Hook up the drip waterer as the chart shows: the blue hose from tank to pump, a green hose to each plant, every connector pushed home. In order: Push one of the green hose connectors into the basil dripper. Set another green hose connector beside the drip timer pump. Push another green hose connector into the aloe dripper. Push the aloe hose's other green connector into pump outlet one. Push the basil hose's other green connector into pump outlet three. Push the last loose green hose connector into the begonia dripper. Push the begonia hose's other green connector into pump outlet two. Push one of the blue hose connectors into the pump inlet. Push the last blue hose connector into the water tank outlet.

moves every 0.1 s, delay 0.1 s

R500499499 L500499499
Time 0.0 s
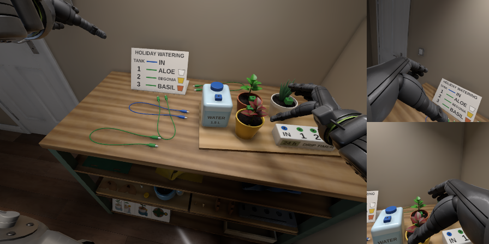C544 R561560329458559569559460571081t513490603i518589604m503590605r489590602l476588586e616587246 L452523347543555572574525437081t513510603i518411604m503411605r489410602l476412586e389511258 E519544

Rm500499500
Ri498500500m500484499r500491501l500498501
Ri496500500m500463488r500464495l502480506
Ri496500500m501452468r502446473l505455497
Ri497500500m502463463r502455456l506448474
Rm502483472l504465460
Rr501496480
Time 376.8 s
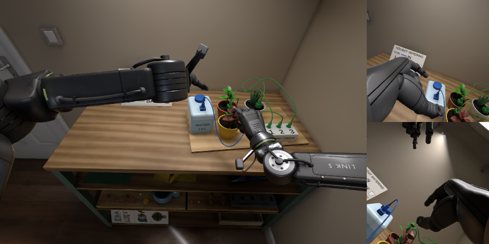C543 R545590353489553584476416549014t513521604i513558606m505537562r492534555l482533550e620559277 L511561359565559547558501419044t513499604i513423605m505463562r492466555l482467550e423542301 E495543

done
